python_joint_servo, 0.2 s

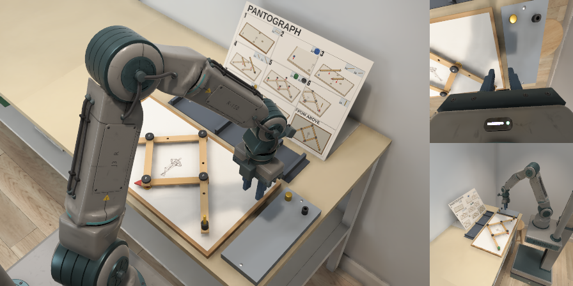R joints -16 24 -32 119 15 47 -20, 454 -79 921, -10 1 -100, -9 -100 0, 30. Torso joints 497. Camera -96 -452 1853, 49 44 -76, 65 -76 -2
arm.servo_j([-0.274, 0.416, -0.554, 2.084, 0.270, 0.816, -0.356])
arm.gripper.move(0.030)
torso.move(0.497)

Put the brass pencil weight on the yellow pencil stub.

arm.servo_j([-0.190, 0.528, -0.528, 1.905, 0.302, 0.893, -0.400])
arm.gripper.move(0.033)
